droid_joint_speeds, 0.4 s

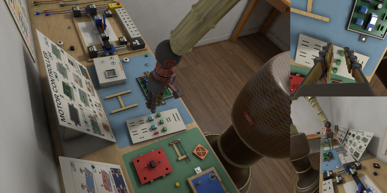R joints 16 28 38 88 -1 25 50, 561 -148 79, 1 -1 -100, -91 -42 0, 27. Torso joints 378. Base. Camera 788 252 755, -24 -54 -81, -96 28 10

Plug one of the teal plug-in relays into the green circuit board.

[-0.28, 0.06, 0.01, -0.04, -0.01, -0.04, 1.08, 0.80, 0.000, 0.000, 0.000, 0.000]
